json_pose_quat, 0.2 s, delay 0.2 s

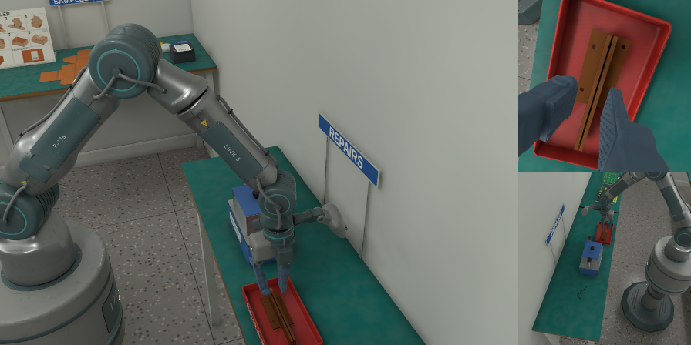R 560 -99 92, 0 0 -100, 98 18 0, 25. Base. Camera 438 -901 898, 9 84 -53, 99 -13 -3
{"arm": {"position": [0.560, -0.099, 0.092], "rotation": [0.001, 0.639, 0.769, 0.000], "gripper": 0.025}, "base": [0.000, 0.000, 0.000]}

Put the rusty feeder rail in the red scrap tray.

{"arm": {"position": [0.558, -0.099, 0.161], "gripper": 0.040}}
